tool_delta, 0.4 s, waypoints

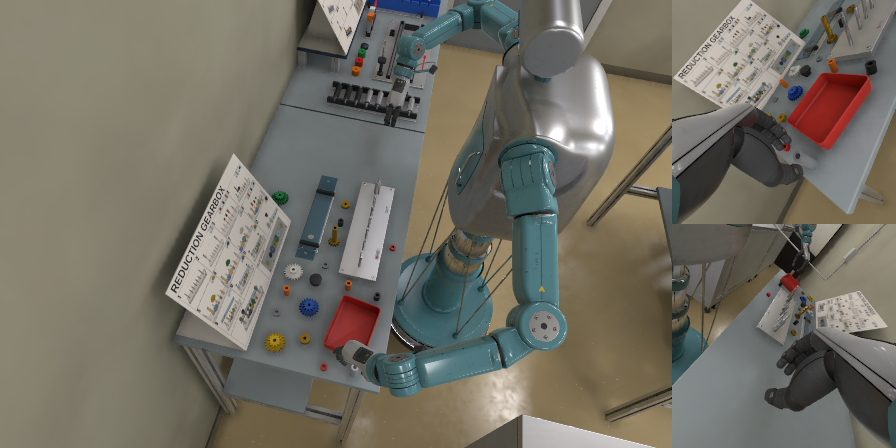R 244 1041 1137, 0 100 0, -40 0 -92, 34, tips 15 22 124, 21 72 126, 4 71 125. L 103 1099 343, 0 100 0, 79 0 -62, 34, tips 15 -22 124, 21 -71 126, 4 -72 125. Base. Camera 1180, 4 82 56, 100 -5 0

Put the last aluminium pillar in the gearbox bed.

Rt500500500i500500500m500500500 L502498530500499500487t500493500i500509500m500507500
